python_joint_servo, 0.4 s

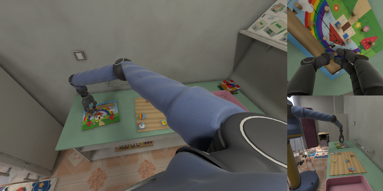R joints 80 2 -110 49 -67 5 15, 928 40 55, 1 0 -100, -58 82 0, 0, tips 0 -13 177, 15 12 178, -15 7 176. Torso joints 823. Base. Head -31 45. Camera 129 -44 901, 60 -36 -71, -51 -86 0
arm.servo_j([1.393, 0.039, -1.927, 0.864, -1.170, 0.081, 0.262])
arm.gripper.move(0.000)
arm.move_thumb(0.000, -0.013, 0.177)
arm.move_index(0.015, 0.012, 0.178)
arm.move_middle(-0.015, 0.007, 0.176)
torso.move(0.823)
base.move(0.000, 0.000, 0.000)
head.move(-0.537, 0.786)

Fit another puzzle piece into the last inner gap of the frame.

arm.servo_j([1.381, 0.034, -1.940, 0.849, -1.155, 0.087, 0.223])
arm.move_thumb(0.000, -0.010, 0.175)
arm.move_index(0.015, 0.006, 0.176)
